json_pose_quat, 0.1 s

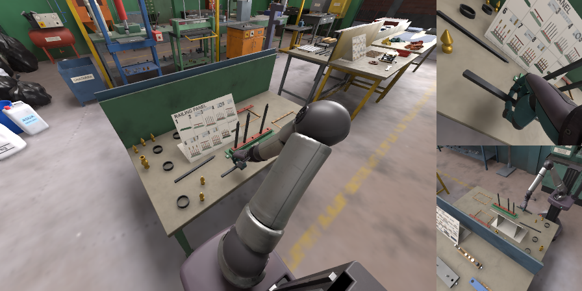R 419 -263 46, 0 0 -100, 100 10 0, 0, tips 17 35 107, 19 57 109, 6 40 64, -10 43 56, -22 42 51. Base. Head -31 45. Camera 11 110 753, 61 -36 -71, -52 -86 0
{"arm": {"position": [0.419, -0.263, 0.046], "rotation": [0.001, -0.671, -0.741, -0.003], "gripper": 0.000, "thumb": [0.017, 0.035, 0.107], "index": [0.019, 0.057, 0.109], "middle": [0.006, 0.040, 0.064], "ring": [-0.010, 0.043, 0.056], "little": [-0.022, 0.042, 0.051]}, "base": [0.000, 0.000, 0.000], "head": [-0.542, 0.784]}

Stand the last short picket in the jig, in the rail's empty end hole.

{"arm": {"position": [0.422, -0.271, 0.074], "rotation": [-0.005, -0.651, -0.759, -0.017], "thumb": [0.021, 0.057, 0.092], "index": [0.024, 0.035, 0.092], "ring": [-0.010, 0.044, 0.055]}, "head": [-0.541, 0.785]}
